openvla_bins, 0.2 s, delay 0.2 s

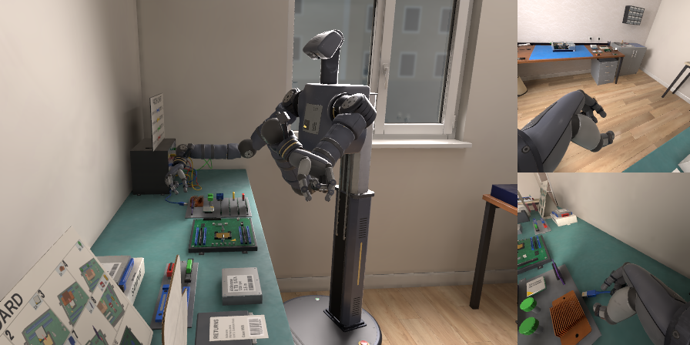R -349 82 1775, 41 88 -24, -73 16 -66, 17, tips 15 25 124, 15 69 125, 6 44 74, -10 40 66, -21 39 60. L 143 57 961, -2 88 -47, -100 -1 1, 17, tips 15 -24 124, 15 -70 125, 6 -43 74, -10 -40 66, -22 -39 59. Base. Camera 577, 1 -97 -25

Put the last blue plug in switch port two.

129 131 125 128 128 128 44 128 128 128 128 128 128 128 128 128 128 128 128 128 128 128 128 128 128 128 128 128 46 128 128 128 128 128 128 128 128 128 128 128 128 128 128 128 128 128 128
